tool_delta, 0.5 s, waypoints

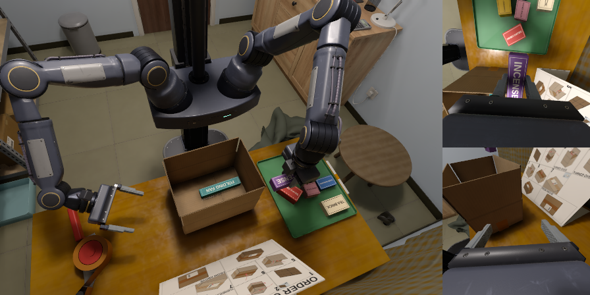R -223 763 222, 90 42 -7, -7 0 -100, 108. L 258 661 305, 0 100 -1, 35 -1 -94, 35. Base. Camera 918, 6 85 52, 100 -7 0

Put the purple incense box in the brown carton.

R500500500 L393400478501500499498 B500500500
